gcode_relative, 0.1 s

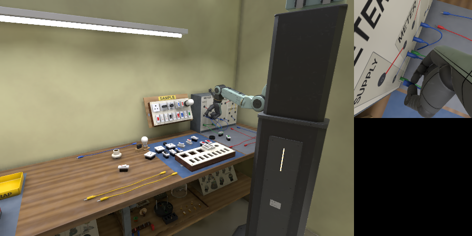R 241 641 141, -39 53 -75, 78 -23 -57, 0, tips 23 42 129, 24 66 132, 8 54 78, -13 50 70. Base. Camera -1071 -144 551, 74 62 -26, 65 -76 0

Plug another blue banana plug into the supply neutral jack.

G91 G1 X0.6 Y1.9 Z-0.2 A0.0 B0.1 C0.2 S0.5
